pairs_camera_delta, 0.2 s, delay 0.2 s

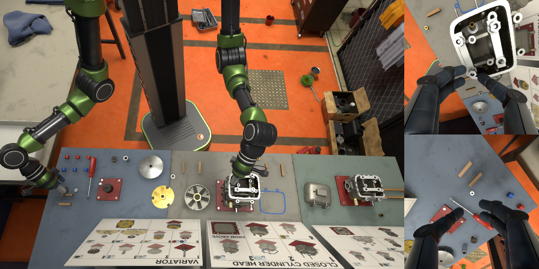R -560 203 924, -4 41 91, -74 -63 24, 25, tips 0 -22 145, 12 20 147, -12 20 147. L 127 145 851, -4 40 91, -46 81 -37, 19, tips 0 19 146, 12 -17 146, -12 -18 146. Base. Camera 1080, 4 -41 -91

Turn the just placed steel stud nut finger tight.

R: position x=+0 y=+0 z=+0 grip=+1 thumb thumb_x=+0 thumb_y=+0 thumb_z=+1 index index_x=+0 index_y=+0 index_z=+0 middle middle_x=+0 middle_y=+0 middle_z=+0 | L: position x=+0 y=+0 z=+0 rotation rx=+0.0 ry=+0.1 rz=-0.1 grip=-13 thumb thumb_x=+0 thumb_y=-9 thumb_z=+0 index index_x=+0 index_y=+6 index_z=+0 middle middle_x=+0 middle_y=+7 middle_z=+0 | base forward=+0 left=+0 turn_left=+0.0
